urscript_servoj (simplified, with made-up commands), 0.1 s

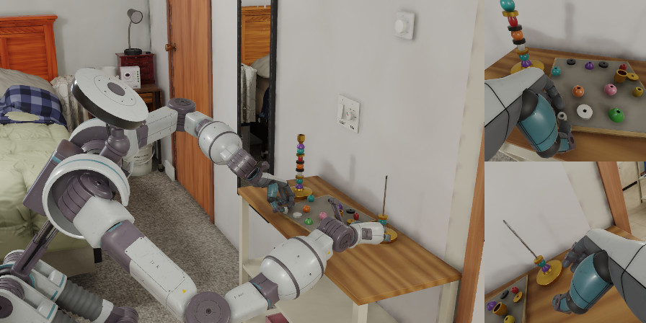R joints 87 38 -41 89 68 -43 61, 942 -107 899, 13 85 -50, 99 -16 -1, 59, tips 22 19 153, 30 98 155, 6 98 154. L joints 130 60 -104 125 42 -74 134, 746 212 840, 33 -38 -87, -68 -73 6, 14, tips 24 -34 133, 26 -83 135, 8 -55 93. Torso joints 289. Base. Camera 370 -1829 1787, 10 93 -34, 99 -10 0
right: servoj([1.5185, 0.6636, -0.7216, 1.5474, 1.1893, -0.7553, 1.0601])
right: rq_move(129)
right: set_thumb([0.022, 0.019, 0.153])
right: set_index([0.030, 0.098, 0.155])
right: set_middle([0.006, 0.098, 0.154])
left: servoj([2.2750, 1.0402, -1.8234, 2.1883, 0.7281, -1.2928, 2.3396])
left: rq_move(224)
left: set_thumb([0.024, -0.034, 0.133])
left: set_index([0.026, -0.083, 0.135])
left: set_middle([0.008, -0.055, 0.093])
set_torso([0.289])
set_base([0.000, 0.000, 0.0000])

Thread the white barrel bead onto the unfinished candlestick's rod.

right: servoj([1.5180, 0.6635, -0.7212, 1.5457, 1.1919, -0.7542, 1.0574])
right: set_index([0.030, 0.097, 0.155])
right: set_middle([0.006, 0.098, 0.155])
left: servoj([2.2494, 1.0369, -1.8259, 2.1840, 0.6974, -1.2847, 2.3540])
left: rq_move(230)
left: set_thumb([0.024, -0.037, 0.133])
left: set_index([0.026, -0.080, 0.135])
set_base([0.000, 0.000, 0.0001])
